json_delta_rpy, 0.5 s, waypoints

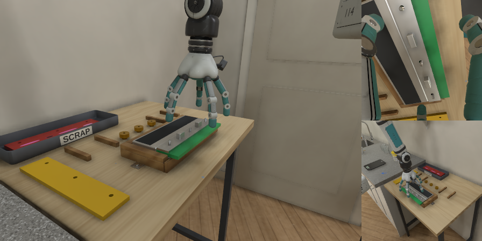R 434 -149 101, 4 -2 -100, 0 100 -2, 158, tips 0 -88 147, 83 -27 147, 52 71 147, -51 71 147, -83 -27 147. Base. Camera 367 396 258, 18 -93 -32, -98 -20 3

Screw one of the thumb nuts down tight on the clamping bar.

{"arm": {"position": {"x": 32.9, "y": -22.6, "z": 5.2}, "rotation": {"roll": -4.3, "pitch": -6.9, "yaw": 4.3}, "grip": 0.78, "thumb": {"thumb_x": 0.0, "thumb_y": 15.8, "thumb_z": 0.1}, "index": {"index_x": -18.8, "index_y": 5.7, "index_z": 0.1}, "middle": {"middle_x": -11.7, "middle_y": -16.9, "middle_z": 0.1}, "ring": {"ring_x": 11.7, "ring_y": -16.8, "ring_z": 0.1}, "little": {"little_x": 18.6, "little_y": 6.9, "little_z": 0.1}}}
